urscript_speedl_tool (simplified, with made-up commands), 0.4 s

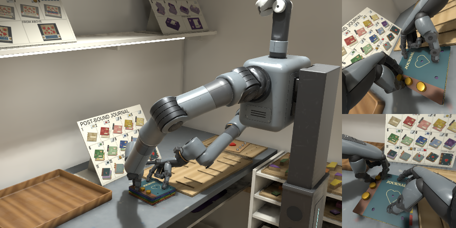R -36 759 1617, -37 85 -37, -66 4 75, 53, tips 20 -1 124, 28 93 125, 6 44 74, -13 41 65. L -117 756 1577, -1 100 4, 12 4 -99, 23, tips 15 -28 124, 25 -63 124, 6 -71 125, -13 -40 67. Base. Camera 806, 1 27 96, 100 -3 0

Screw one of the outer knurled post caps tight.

right: speedl(in_tool([0.000, 0.000, 0.000, 0.00, 0.00, 0.00]), a=5)
right: rq_move(116)
right: set_thumb([0.000, 0.000, 0.000])
right: set_index([0.000, 0.000, 0.000])
right: set_middle([0.000, 0.000, 0.000])
right: set_ring([0.000, 0.000, 0.000])
left: speedl(in_tool([-0.003, 0.003, -0.003, 0.01, 0.12, 2.20]), a=5)
left: rq_move(255)
left: set_thumb([0.008, -0.072, -0.032])
left: set_index([-0.003, 0.032, -0.013])
left: set_middle([0.000, 0.036, -0.015])
left: set_ring([0.000, 0.000, -0.011])
set_base([0.000, 0.000, 0.000])
